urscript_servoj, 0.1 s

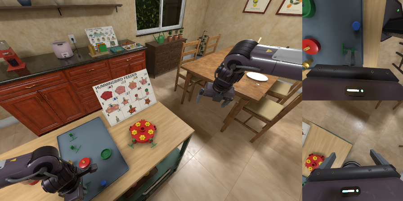R joints 133 52 -132 100 -73 8 155, 549 -340 283, 27 -11 -96, -38 -92 -1, 110. L joints 88 78 -123 132 -63 -23 -108, 271 285 40, 0 0 -100, -92 -40 0, 8. Torso joints 781. Base. Camera 139 -6 679, 75 -5 -66, -7 -100 0
servoj([2.3291, 0.9137, -2.2987, 1.7376, -1.2668, 0.1475, 2.6995]) # right
rq_move(0) # right
servoj([1.5305, 1.3629, -2.1476, 2.3059, -1.0964, -0.4076, -1.8832]) # left
rq_move(235) # left
set_torso([0.781])
set_base([0.000, 0.000, 0.0000])

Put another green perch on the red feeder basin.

servoj([1.5774, 1.3860, -2.1026, 2.3536, -1.1796, -0.3661, -1.8224]) # left
rq_move(242) # left
set_base([0.000, 0.000, 0.0001])
